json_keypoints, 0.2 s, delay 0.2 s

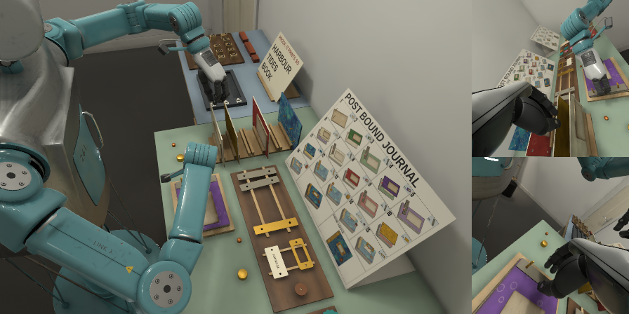R 399 -37 59, -1 2 -100, 4 100 2, 28, tips 15 25 125, 21 68 126, 4 68 125. L 493 111 208, 0 0 -100, -57 82 0, 6, tips 15 -36 125, 21 -57 125, 4 -57 125. Base. Camera 368 -622 781, 17 65 -74, 97 -25 1
{"right": {"points": [399.9, -40.0, 179.4, 398.1, -60.9, 58.9, 399.8, -13.2, 60.0], "thumb": [14.8, 25.2, 124.7], "index": [21.4, 68.0, 125.9], "middle": [3.7, 68.0, 125.3]}, "left": {"points": [492.6, 111.3, 327.7, 485.4, 121.7, 207.7, 500.1, 100.3, 207.7], "thumb": [14.9, -36.2, 124.5], "index": [21.0, -56.7, 125.0], "middle": [4.2, -57.4, 125.1]}, "base": [0.0, 0.0, 0.000]}

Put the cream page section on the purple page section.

{"right": {"points": [440.2, -74.5, 204.5, 413.8, -59.9, 86.9, 425.5, -25.8, 94.2], "thumb": [15.1, 30.6, 123.9], "index": [20.6, 62.7, 124.6], "middle": [3.7, 65.5, 124.8]}, "left": {"points": [492.3, 111.0, 327.9, 485.2, 121.5, 207.9, 499.9, 100.1, 207.9], "thumb": [14.7, -36.2, 125.0], "index": [21.5, -57.0, 124.7], "middle": [4.2, -57.5, 124.8]}, "base": [0.0, 0.1, 0.000]}
